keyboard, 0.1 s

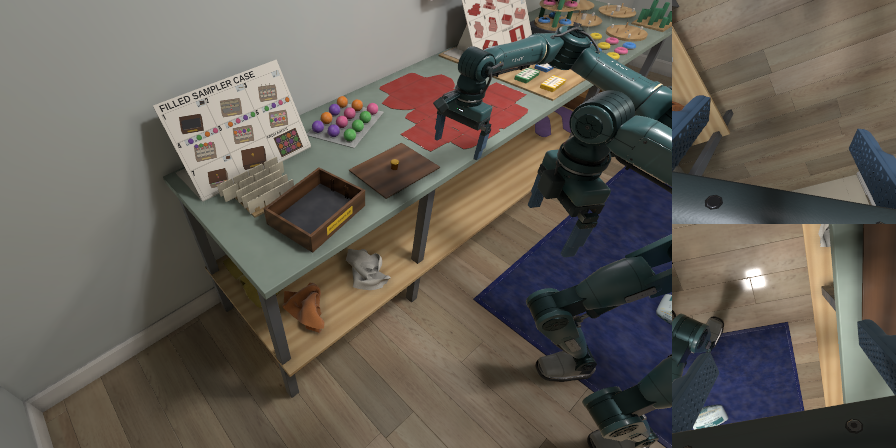R 287 626 896, -3 100 -2, -67 -1 74, 110. L 354 528 510, 0 100 0, 13 0 -99, 110. Base. Camera 842, -3 71 70, 100 4 0

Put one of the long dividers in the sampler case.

B 10 -1 -0.1
